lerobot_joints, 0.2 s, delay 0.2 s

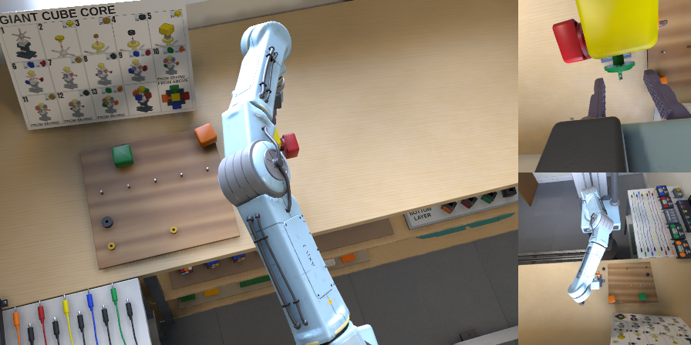R joints -16 69 -51 57 1 116 117, 660 -32 178, -41 0 -91, 1 100 0, 51. Torso joints 553. Base. Camera 82 234 1336, 36 -16 -92, -28 -96 6
{"j1.pos": -16.5, "j2.pos": 69.0, "j3.pos": -50.7, "j4.pos": 56.8, "j5.pos": 0.6, "j6.pos": 115.6, "j7.pos": 117.2, "grip.pos": 70, "t1.pos": 552.9, "forward.pos": 0.0, "left.pos": 0.0, "turn_left.pos": 0.0}

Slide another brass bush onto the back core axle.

{"j1.pos": -28.4, "j2.pos": 59.9, "j3.pos": -53.3, "j4.pos": 77.3, "j5.pos": 24.3, "j6.pos": 86.5, "j7.pos": 118.9, "grip.pos": 31, "t1.pos": 552.9, "forward.pos": 0.0, "left.pos": 0.0, "turn_left.pos": 0.0}
